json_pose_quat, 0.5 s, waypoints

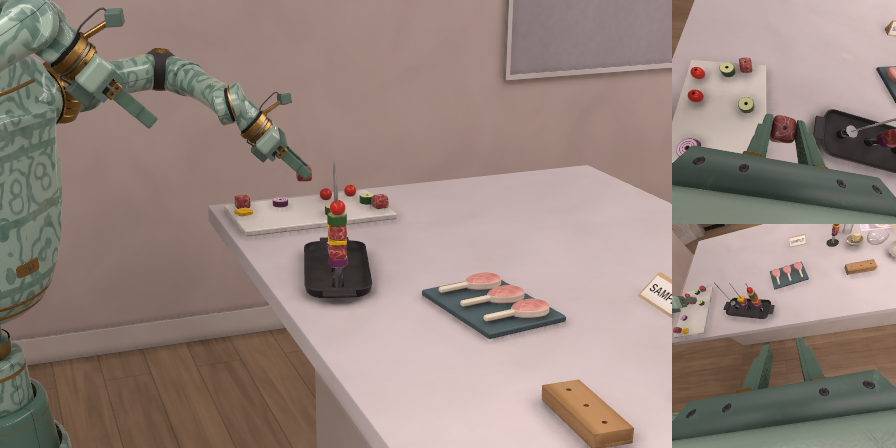R 525 -125 391, 48 52 -70, 74 -68 1, 34. L 476 502 141, 61 36 -70, 51 -86 0, 31. Base. Camera 1447 -1416 734, -40 86 -32, 91 42 -1
{"right": {"position": [0.525, -0.125, 0.391], "rotation": [0.152, -0.845, -0.373, -0.353], "gripper": 0.034}, "left": {"position": [0.476, 0.502, 0.141], "rotation": [0.103, -0.890, -0.244, -0.372], "gripper": 0.031}, "base": [0.000, 0.000, 0.000]}

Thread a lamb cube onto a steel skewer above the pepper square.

{"left": {"position": [0.527, 0.411, 0.204], "rotation": [0.095, -0.894, -0.228, -0.373], "gripper": 0.030}}
